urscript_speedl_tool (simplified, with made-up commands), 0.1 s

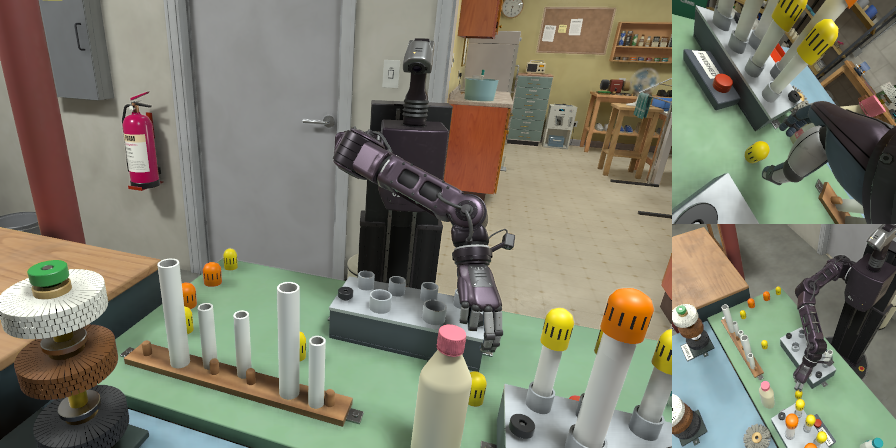R 258 444 631, 1 100 0, 5 0 -100, 54, tips 13 6 104, 20 73 105, 5 73 105, -9 34 56, -18 33 49. Base. Camera 1451, 1 37 93, 100 -3 0

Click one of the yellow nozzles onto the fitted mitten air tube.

speedl(in_tool([-0.005, 0.053, 0.111, 0.00, 0.00, 0.00]), a=5)
rq_move(85)
set_thumb([0.000, 0.000, 0.000])
set_index([0.000, 0.000, 0.000])
set_middle([0.000, 0.000, 0.000])
set_ring([0.000, 0.000, 0.000])
set_little([0.000, 0.000, 0.000])
set_base([0.000, 0.000, 0.00])
